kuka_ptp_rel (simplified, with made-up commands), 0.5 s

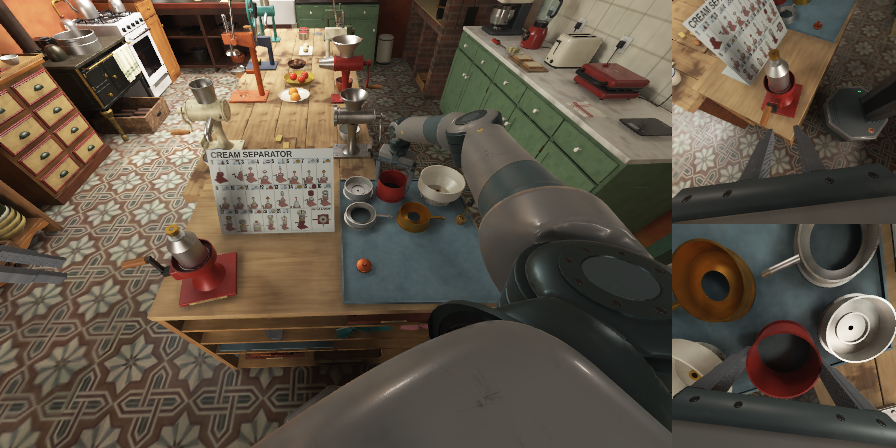R joints 75 48 -110 39 -76 58 51, 673 -655 898, 5 -9 -99, 87 49 0, 115. L joints 101 56 -113 88 -55 61 114, 649 315 1132, 4 -50 -87, -100 -8 0, 36. Torso joints 881. Base. Head -32 50. Camera 122 -41 1601, 54 -33 -77, -53 -85 0

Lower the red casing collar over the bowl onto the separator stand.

R: PTP_REL {A1 6.70, A2 4.42, A3 -1.72, A4 9.54, A5 -3.54, A6 3.19, A7 5.39}
R: GRIP(105.2)
L: PTP_REL {A1 0.04, A2 0.12, A3 -0.01, A4 0.16, A5 -0.05, A6 -0.04, A7 0.03}
